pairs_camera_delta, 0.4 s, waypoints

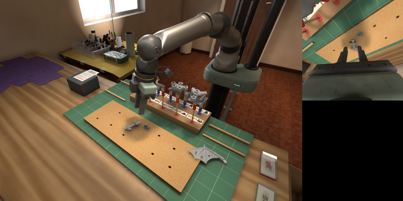R -44 29 593, -17 83 53, 42 55 -73, 31. Base. Camera 491, 0 -79 -61

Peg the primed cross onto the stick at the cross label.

position x=-18 y=+61 z=+30 rotation rx=+0.6 ry=-4.3 rz=-2.4 | base forward=+0 left=+0 turn_left=+0.0
